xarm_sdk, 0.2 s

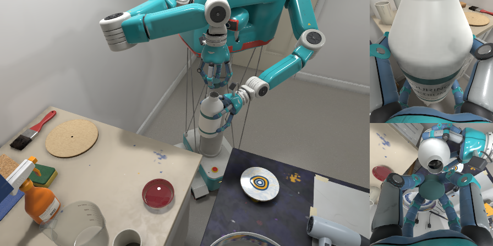R 401 -285 288, 14 0 -99, 71 69 10, 34, tips 0 -23 123, 24 0 122, 0 24 123, -24 0 123. L 395 -277 126, 11 -96 -27, -68 -27 68, 102, tips 0 58 123, 58 0 123, 0 -58 124, -58 0 124. Camera 953 -635 760, -64 29 -72, 40 92 2
right.set_servo_cartesian([401.3, -284.6, 288.5, 174.0, 5.8, 133.5])
right.set_gripper_position(229)
right.move_thumb(0.0, -23.3, 122.5)
right.move_index(24.2, 0.0, 122.3)
right.move_middle(0.0, 24.0, 122.8)
right.move_ring(-23.6, 0.0, 122.7)
left.set_servo_cartesian([395.4, -276.9, 126.2, 111.8, -43.0, -8.6])
left.set_gripper_position(690)
left.move_thumb(0.0, 58.1, 122.8)
left.move_index(57.7, 0.0, 122.7)
left.move_middle(0.0, -57.7, 123.7)
left.move_ring(-58.3, 0.0, 123.6)

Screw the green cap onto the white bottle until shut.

right.set_servo_cartesian([401.9, -280.8, 289.3, 174.0, 5.8, 134.4])
right.set_gripper_position(130)
right.move_thumb(0.0, -1.4, 111.0)
right.move_index(-4.8, 0.0, 105.1)
right.move_middle(0.0, -6.2, 105.5)
right.move_ring(6.8, 0.0, 104.5)
left.set_servo_cartesian([394.9, -277.0, 127.2, 111.8, -43.1, -8.6])
left.set_gripper_position(590)
left.move_thumb(0.0, 32.6, 122.2)
left.move_index(19.2, 0.0, 118.6)
left.move_middle(0.0, -17.8, 117.8)
left.move_ring(-18.4, 0.0, 117.7)
